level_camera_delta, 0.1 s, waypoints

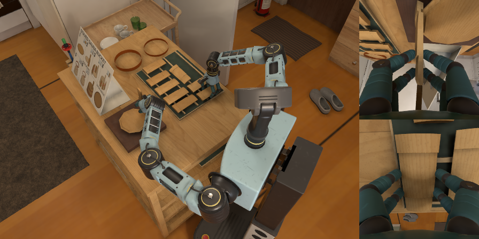R 108 1295 1084, -7 100 -5, -59 0 81, 52, tips 19 -35 131, 19 33 131, -19 31 131, -19 -34 131. L -237 1187 921, -39 71 59, -80 6 -60, 7, tips 19 11 130, 19 -12 131, -19 -10 131, -19 11 131. Base. Camera 1328, -4 82 57, 100 5 0

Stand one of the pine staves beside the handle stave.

R499468498500500500485t500504500i500492499m500493499r500506499 L500500500499499501507t500505500i500495500m500495500r500505500 B500500500
